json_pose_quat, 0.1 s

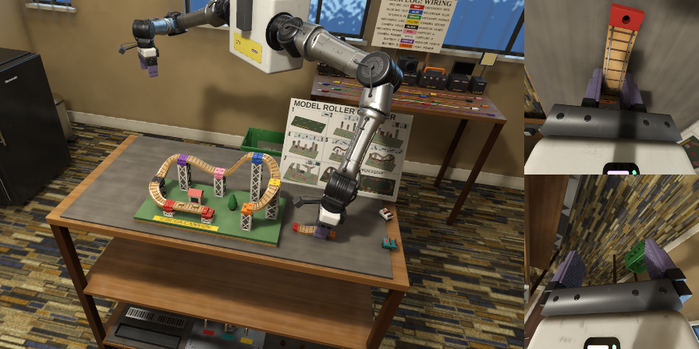R 386 -339 208, 0 0 -100, 0 -100 0, 94. L 235 691 26, 12 -11 -99, -70 -72 0, 29. Base. Camera 851 1215 782, -48 -66 -58, -83 55 6
{"right": {"position": [0.386, -0.339, 0.208], "rotation": [0.000, 1.000, 0.000, 0.000], "gripper": 0.094}, "left": {"position": [0.235, 0.691, 0.026], "rotation": [0.031, 0.923, -0.375, 0.076], "gripper": 0.029}, "base": [0.000, 0.000, 0.000]}

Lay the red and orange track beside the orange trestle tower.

{"left": {"position": [0.236, 0.691, 0.034], "gripper": 0.000}}
